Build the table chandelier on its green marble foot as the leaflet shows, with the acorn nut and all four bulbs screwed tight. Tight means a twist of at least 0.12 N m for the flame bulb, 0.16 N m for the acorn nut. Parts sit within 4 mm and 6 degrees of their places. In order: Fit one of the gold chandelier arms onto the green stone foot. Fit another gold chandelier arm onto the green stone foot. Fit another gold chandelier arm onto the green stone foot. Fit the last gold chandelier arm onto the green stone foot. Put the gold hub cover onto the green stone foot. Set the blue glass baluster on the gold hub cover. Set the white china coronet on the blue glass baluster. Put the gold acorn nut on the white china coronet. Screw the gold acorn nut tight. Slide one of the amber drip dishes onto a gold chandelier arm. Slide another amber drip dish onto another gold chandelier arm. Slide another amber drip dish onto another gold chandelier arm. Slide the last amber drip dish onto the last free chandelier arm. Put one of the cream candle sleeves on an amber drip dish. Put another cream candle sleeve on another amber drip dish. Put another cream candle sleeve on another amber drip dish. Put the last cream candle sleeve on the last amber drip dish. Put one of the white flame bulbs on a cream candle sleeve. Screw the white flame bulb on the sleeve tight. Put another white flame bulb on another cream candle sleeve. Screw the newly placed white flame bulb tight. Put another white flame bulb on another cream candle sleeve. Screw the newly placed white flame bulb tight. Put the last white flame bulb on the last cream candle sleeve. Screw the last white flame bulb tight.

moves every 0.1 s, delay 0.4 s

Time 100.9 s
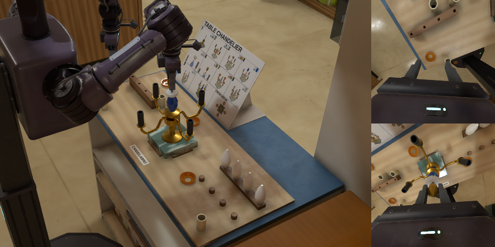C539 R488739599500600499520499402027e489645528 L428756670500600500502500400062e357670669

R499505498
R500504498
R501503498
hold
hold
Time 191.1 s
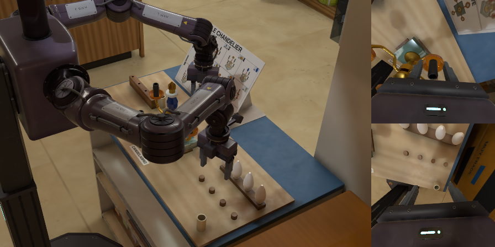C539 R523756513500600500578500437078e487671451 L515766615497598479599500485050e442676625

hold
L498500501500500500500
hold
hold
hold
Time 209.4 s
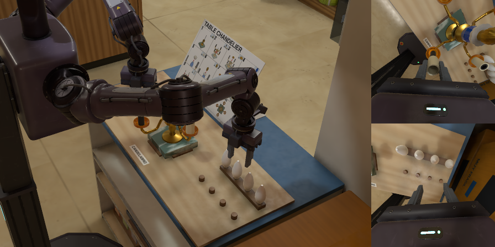C539 R542757526499600500578501437052e497662471 L462746584500600500599500485028e423648641

L498513500
L498518500
L499523500
L499525500
L499520501
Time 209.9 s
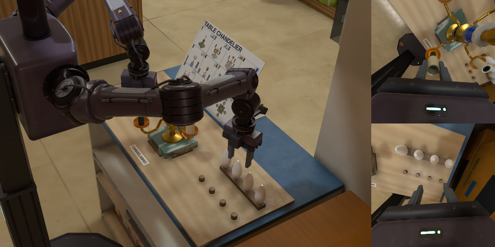C539 R542757525499600501578501437052e497662471 L462748584500600501599500485028e424650641

L498512501
L498505501
hold
hold
L499500500500500500523
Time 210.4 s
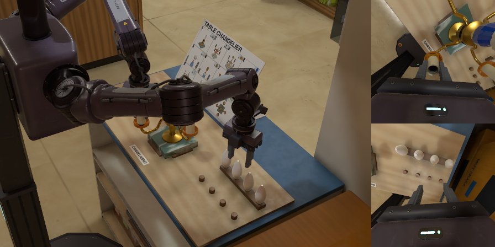C539 R542757525499600500578501437052e497662471 L462760584499600501599501485028e428657640

hold
hold
hold
hold
hold
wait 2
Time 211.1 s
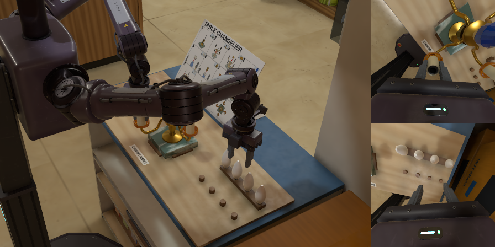C539 R542757525499600500578501437052e497662472 L462762584500600500599500485028e429658640

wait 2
L499487502e496490500
L499474505500501500500
L502465519500504500500
L505463536500507500500
L508468550500509500500
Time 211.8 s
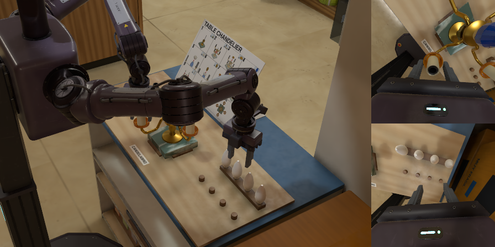C539 R542757525499600500578501437052e497662471 L462762584500600500599500485051e429658640

L510477558500512500500
L511486562500516500500e472491515
L511494562500520500500
L511503562500522500500
L511513561501523500500
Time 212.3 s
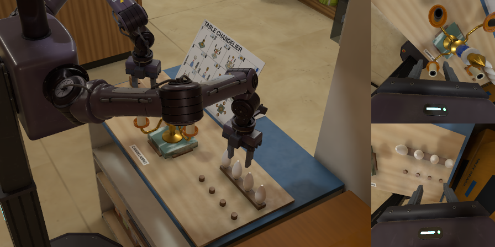C539 R542757525499600500578501437052e497662472 L465744601500600500596500473051e416648648

L510524557501523499500e501519510
L509534552500522499500e505531514
L507546543500519500500e510540513
L505554534501516500500e512545510
L503557522501512499500e514543505
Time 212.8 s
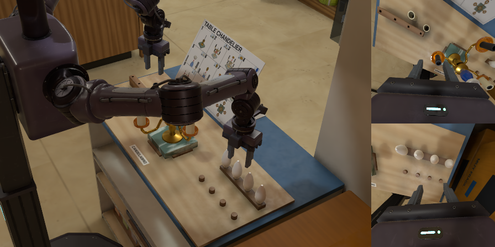C539 R542757525499600501578501437052e497662471 L471744633500600500581500441051e404647655

L501555513501509499500e512538502
L500544505501506499500e510533500
L500530500500503499500e507523499
L499515499e505512498
Le504505498
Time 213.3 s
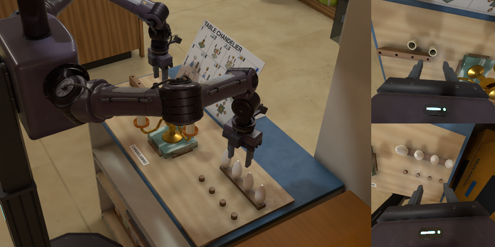C539 R542757526499600500578501437052e497662471 L475773656499600500556500417051e408667661

hold
hold
hold
hold
L501509498
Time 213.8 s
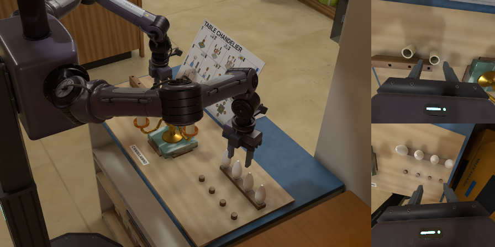C539 R542757525499600501578501437052e497662471 L475784657500600500552500415051e410677661

L501518497500501500500
L500521498
L500520500
L498518500
L498513500
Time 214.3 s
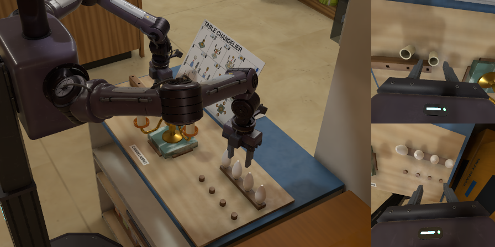C539 R542757525499600500578501437052e497662471 L475786656500600500552500415051e411678661

L498506500
L499501500
hold
hold
L499499500500500500460
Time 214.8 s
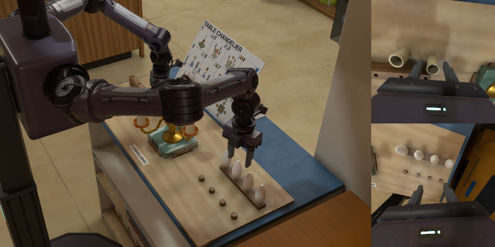C539 R542757525499600500578501437052e497662471 L475797656500600500552500414051e414684659

L499499500500500500460
L499499500500500500460
hold
L498500499500500500463
hold
L498498500
L499489500
L499477500
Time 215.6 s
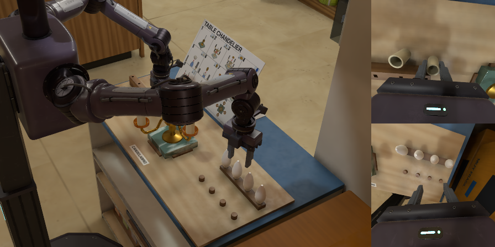C539 R542757525499600500578501437052e497662471 L476797656500600500552500414029e414684659

L498469500
L498466500
L499464500
L499463499
L498457494500500500500
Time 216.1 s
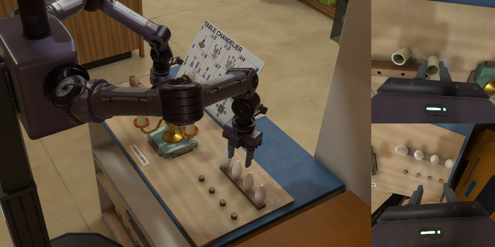C539 R542757525499600500578501437052e497662471 L476792656500600500552500414029e413681660

L497450488e493474499
L495447479e496473496
L494448470e498474494
L494453462e501470489
L494461457e504468485
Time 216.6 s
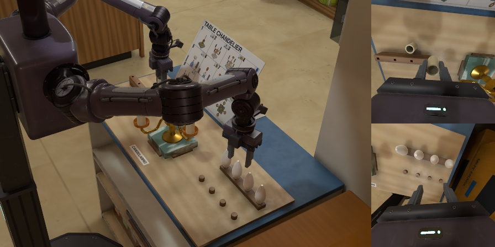C539 R542757525499600500578501437052e497662471 L476771654500600500552500414029e407671662

L494475459e507476485
L494490465e509488489
L495506478
L497514489499499500500
L498511497
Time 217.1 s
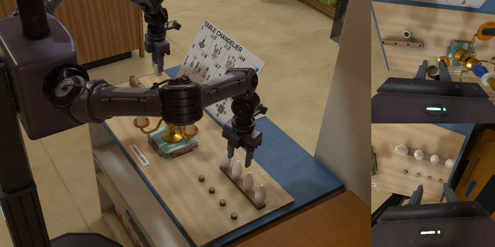C539 R542757525499600500578501437052e497662471 L474745637501600501552500414029e405654658

L499503500
hold
hold
hold
hold
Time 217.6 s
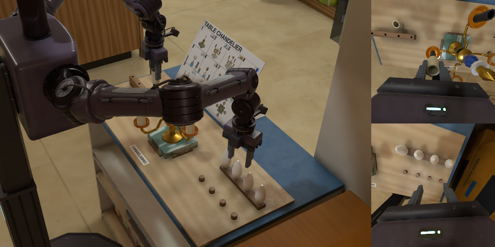C539 R542757525499600500578501437052e497662471 L472746626500600500552500415029e408653656

L498503501
L498506501
L498507500
L499508500
L499513500
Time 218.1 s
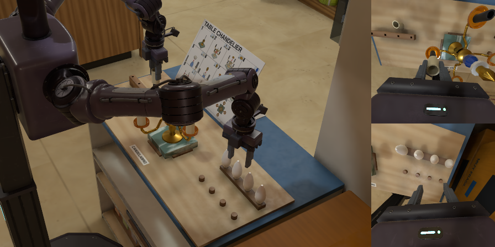C539 R542757525499600501578501437052e497662471 L472746626500600500552500415029e408653656

L499519500
L498523500
L498524500
L498518501
L498511500
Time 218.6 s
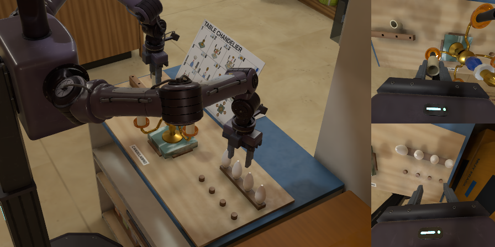C539 R542757525499600500578501437052e497662471 L472751626500600500552500415029e409655656

L499504500
hold
hold
hold
L498501501500500500523
